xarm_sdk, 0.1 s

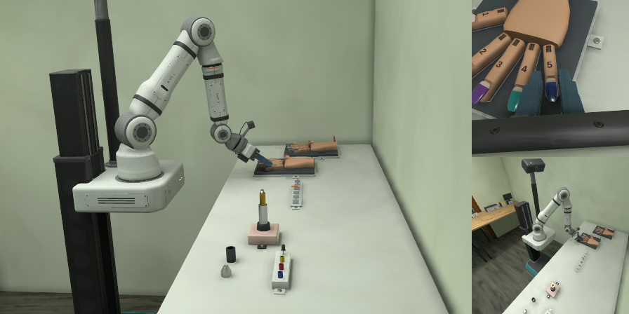R 473 284 51, 73 32 -61, 40 -92 1, 18. Base. Camera 661 -1678 581, -15 96 -25, 99 14 -4
arm.set_servo_cartesian([472.6, 284.2, 51.0, 179.5, -52.7, 24.1])
arm.set_gripper_position(140)
base.move(0.0, 0.0, 0.0)

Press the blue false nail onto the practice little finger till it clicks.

arm.set_servo_cartesian([472.7, 284.3, 54.8, 179.5, -52.7, 24.1])
